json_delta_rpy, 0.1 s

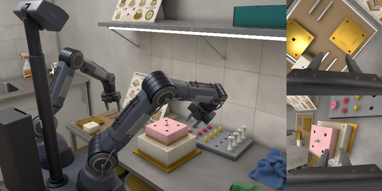R 496 -340 228, 21 59 -78, 15 -81 -56, 30. L 545 237 142, 23 12 -97, 43 -90 -1, 64. Base. Camera -487 -868 749, 73 60 -33, 63 -78 -3

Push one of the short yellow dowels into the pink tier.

{"right": {"position": {"x": 0.3, "y": 0.6, "z": 0.1}}, "left": {"position": {"x": 0.2, "y": 0.5, "z": -0.3}}, "base": {"forward": -0.5, "left": -3.4, "turn_left": 0.2}}
